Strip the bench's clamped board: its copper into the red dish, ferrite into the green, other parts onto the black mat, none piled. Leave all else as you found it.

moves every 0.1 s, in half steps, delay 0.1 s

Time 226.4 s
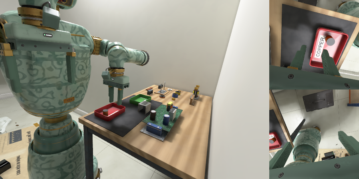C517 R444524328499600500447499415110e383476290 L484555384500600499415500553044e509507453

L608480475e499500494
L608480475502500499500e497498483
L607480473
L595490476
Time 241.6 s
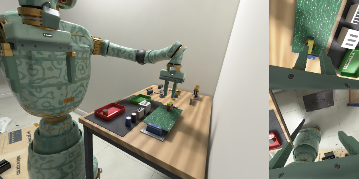C517 R444524328499600500447499415110e383476290 L546551402499600499415500553027e510509464

L504542502
L500524500
hold
L498502501
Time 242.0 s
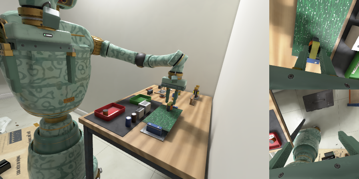C517 R444524328499600500447499415110e383476290 L548559402500600499415500553027e509512464

L498500501
hold
L500498500500500500480
hold
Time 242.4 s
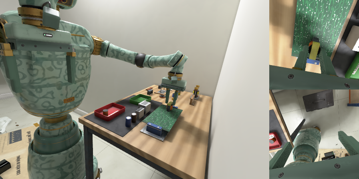C517 R444524328499600500447499415110e383476290 L547559402500600499415501553027e509512464

hold
hold
L500494500
L500486500
L500474500
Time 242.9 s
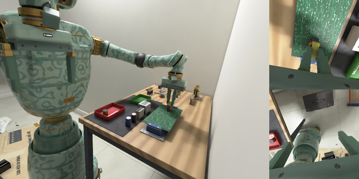C517 R444524328499600500447499415110e383476290 L547559402500600500415500553014e509512464

L498466501
L498472501
L500476500
L500484500
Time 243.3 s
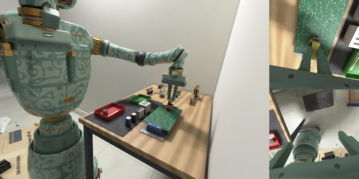C517 R444524328499600500447499415110e383476290 L547552402500600499416501554014e510509464

L498492501
hold
hold
hold
L489496509
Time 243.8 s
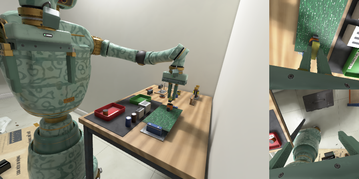C517 R444524328499600500447499415110e383476290 L547551402500600499415501553014e510508464

L476494522
L453502542
L434514561
L419520572
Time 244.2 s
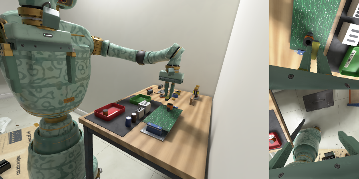C517 R444524328499600500447499415110e383476290 L542551407501600499415501553014e510509471

L414522575e479514597
L412522576
L412522576
L418526573
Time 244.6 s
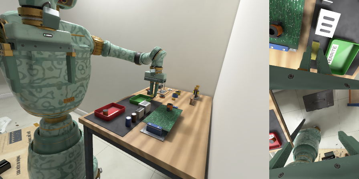C517 R444524328499600500447499415110e383476290 L525556422502600499415502553014e505511492

L425532566
L446542546
L468550528
L485546514
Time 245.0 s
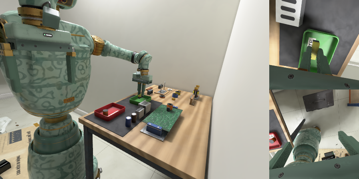C517 R444524328499600500447499415110e383476290 L509565436501600500415501553014e497512508

L496532505
L498516501
hold
hold
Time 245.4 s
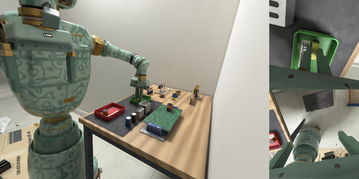C517 R444524328499600500447499415110e383476290 L508571437500600500415500553014e497514509

hold
L500498500500500500514
hold
hold
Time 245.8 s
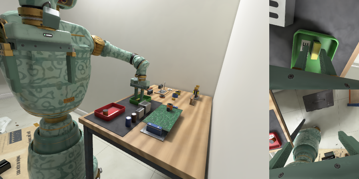C517 R444524328499600500447499415110e383476290 L508571437501600500415501553028e496514509

hold
L500490500
L500476500
L509458492
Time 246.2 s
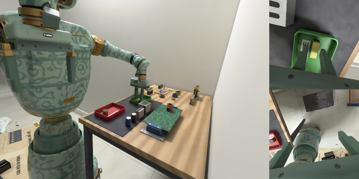C517 R444524328499600500447499415110e383476290 L508569437501600500415501553028e497514509

L524444478
L544446460
L562460444
L573474435500500500520
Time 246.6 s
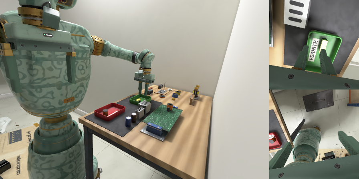C517 R444524328499600500447499415110e383476290 L517558429500600500415500553028e502510500

L576480432
L576480432
L574480433
L575480434
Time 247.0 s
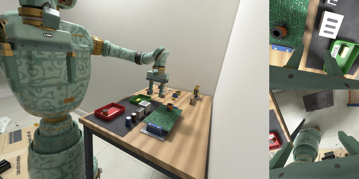C517 R444524328499600500447499415110e383476290 L533553415499600500415500553048e508510482

L571482436
L560496448
L541516464
L523536479
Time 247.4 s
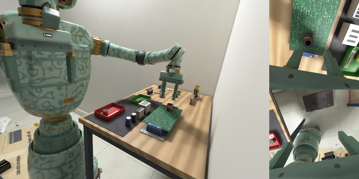C517 R444524328499600500447499415110e383476290 L546552403499600500416499553048e510509465

L509550492
L503548501
L498536501
L498520501
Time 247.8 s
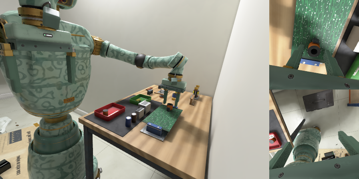C517 R444524328499600500447499415110e383476290 L547561402500600500415500553048e509513464

hold
hold
hold
L500500500500500500475
hold
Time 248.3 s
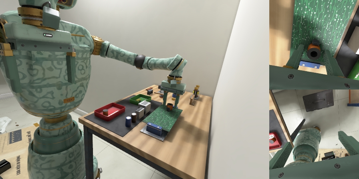C517 R444524328499600500447499415110e383476290 L547563402500600499415501553048e508515464

hold
hold
L498488501
L498470501500500500493
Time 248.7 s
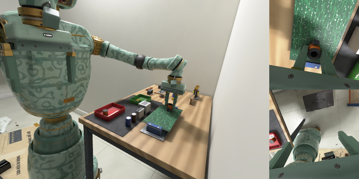C517 R444524328499600500447499415110e383476290 L547563402500600499415500553029e508515464

L494450501
L484434500
L461442500
L427470499
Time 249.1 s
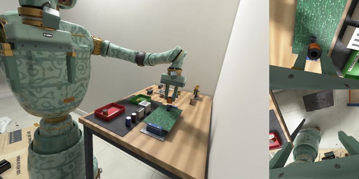C517 R444524328499600500447499415110e383476290 L543551402501600499415501553029e510509466

L404498499
L392512499
L388518500e496514524
L389518501
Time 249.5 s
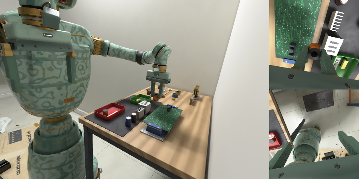C517 R444524328499600500447499415110e383476290 L522552402501600500415501553029e509509473

L386518501
L386518501
L386518501
L385518499
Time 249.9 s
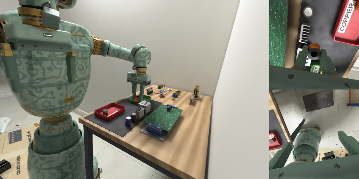C517 R444524328499600500447499415110e383476290 L501556402501600500415501553029e509510474

L392522499
L400528500e496526470
L421538501498500501500e492536475
L449550500e489542486
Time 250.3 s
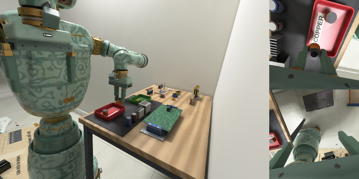C517 R444524328499600500447499415110e383476290 L478563402501600500415501553029e508515467

L474548499
L489538502
L497522502
L498508501
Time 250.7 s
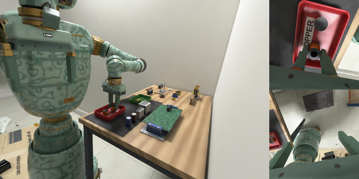C517 R444524328499600500447499415110e383476290 L475571402500600500415500553029e507521467

hold
hold
L500498500500500500514
hold
hold
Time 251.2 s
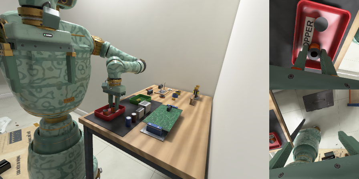C517 R444524328499600500447499415110e383476290 L475571402500600500415500553041e506522467

hold
L500488500
L500470500
L509444499
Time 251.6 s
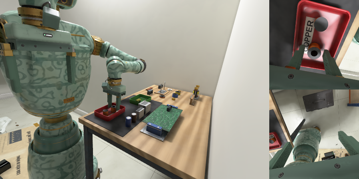C517 R444524328499600500447499415110e383476290 L475570402500600500415500553043e507519467

L523420500
L551420500
L583442502e508464528
L603468501501500502490e501490532
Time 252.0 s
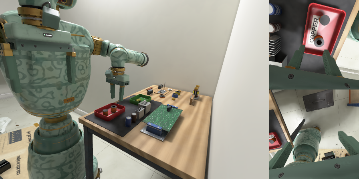C517 R444524328499600500447499415110e383476290 L483554402500600499415501553043e510508470

L611490503e498504527
L613502502
L615504501
L618504502501500497500
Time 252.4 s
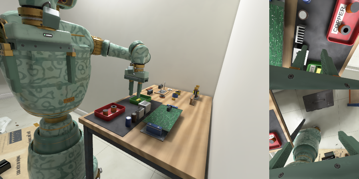C517 R444524328499600500447499415110e383476290 L503552402499600500415499553033e509509474

L613506502
L615504501
L615504501
L604510503
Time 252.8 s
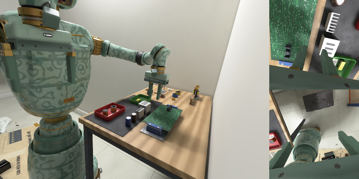C517 R444524328499600500447499415110e383476290 L528552402499600500415499553033e509510471

L584520501
L557536501
L526554501
L507556500
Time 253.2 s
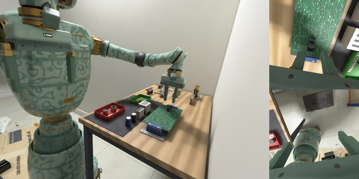C517 R444524328499600500447499415110e383476290 L547558403499600499415499553033e509514464

L500544500501500497500
L497526499
hold
hold
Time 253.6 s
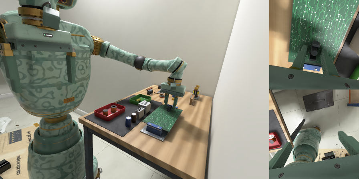C517 R444524328499600500447499415110e383476290 L547566402500600500415500553033e508517463

hold
L499500503500500500473
hold
hold
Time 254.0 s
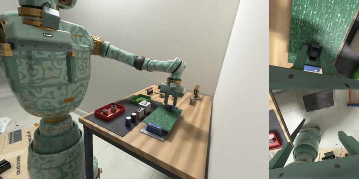C517 R444524328499600500447499415110e383476290 L547566403500600500415500553016e508517463

hold
L497496499
L499488498
L498476501
L497454502
L493446509
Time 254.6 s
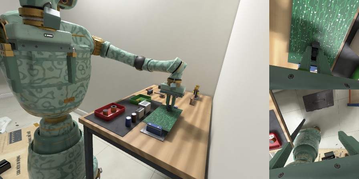C517 R444524328499600500447499415110e383476290 L548565402500600499415500553014e508516464

L479464531
L464482557
L447494578e492506596
L438498591
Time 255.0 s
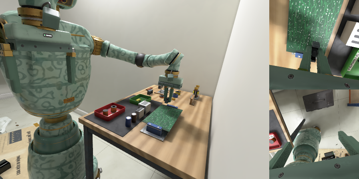C517 R444524328499600500447499415110e383476290 L543557409501600500415501553014e509513472

L436500596
L435498597
L435500597
L435506595
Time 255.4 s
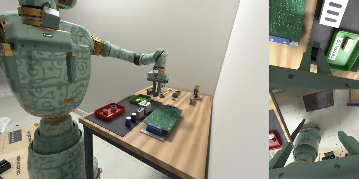C517 R444524328499600500447499415110e383476290 L530557428501600499415501553014e504512496

L442526586
L450546572
L468558547
L485558525
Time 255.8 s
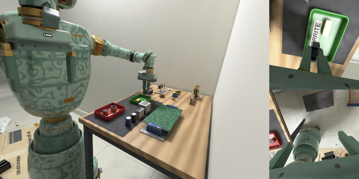C517 R444524328499600500447499415110e383476290 L518562446501600500415501553014e494509515

L493548511
L498532504
L498516501
hold
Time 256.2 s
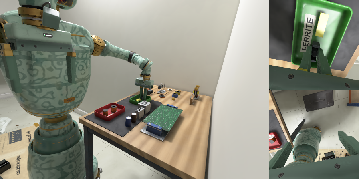C517 R444524328499600500447499415110e383476290 L516572449500600500415500553014e491511517

hold
hold
L500498500500500500514
hold
hold
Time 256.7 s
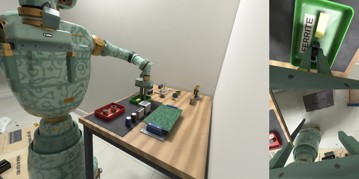C517 R444524328499600500447499415110e383476290 L516573449500600500415500553016e491511517

hold
L498490501
L500474500
L500450500
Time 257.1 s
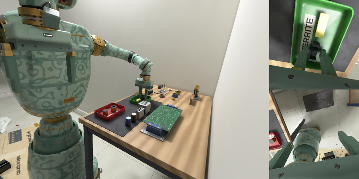C517 R444524328499600500447499415110e383476290 L516572449500600500415500553028e491510517

L499424503
L504412511
L506412522
L506424526498500501540
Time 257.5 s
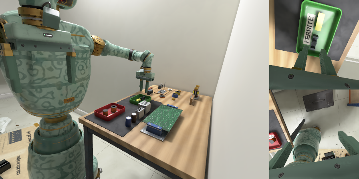C517 R444524328499600500447499415110e383476290 L517556451501600500416501553028e491504520

L506438526498500501540
L506452522501500502540
L505468516501500502540
L502482511500500500537
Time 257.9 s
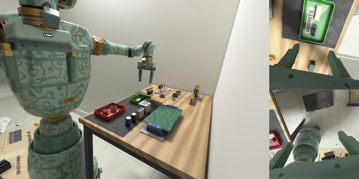C517 R444524328499600500447499415110e383476290 L518544456500600499416501554073e489500522

L500492504
hold
hold
hold
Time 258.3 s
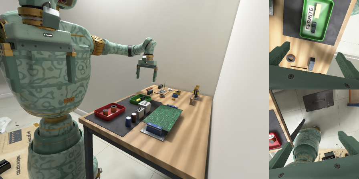C517 R444524328499600500447499415110e383476290 L518542457500600499416501554110e488499523

L498498501
hold
hold
hold
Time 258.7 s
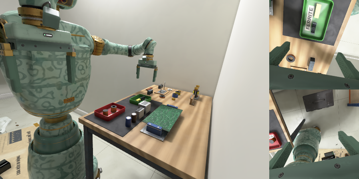C517 R444524328499600500447499415110e383476290 L518542457500600499416501554110e488499523

hold
hold
hold
hold
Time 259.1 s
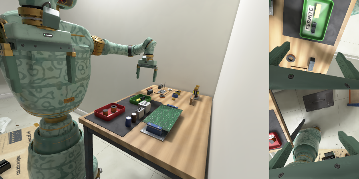C517 R444524328499600500447499415110e383476290 L518542457500600499416501554110e488499523

done
